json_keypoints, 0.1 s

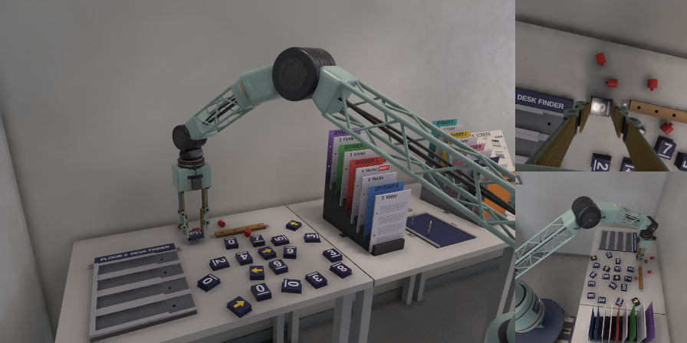R 997 249 56, 0 1 -100, -19 -98 -1, 49. Base. Camera -17 749 639, 75 -58 -31, -61 -79 0
{"arm": {"points": [996.5, 248.5, 175.9, 1003.0, 283.0, 56.2, 990.1, 215.7, 55.7]}, "base": [0.0, 0.0, 0.000]}

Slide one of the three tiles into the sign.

{"arm": {"points": [989.6, 265.9, 192.4, 1001.0, 293.7, 72.5, 978.5, 238.8, 72.4]}}
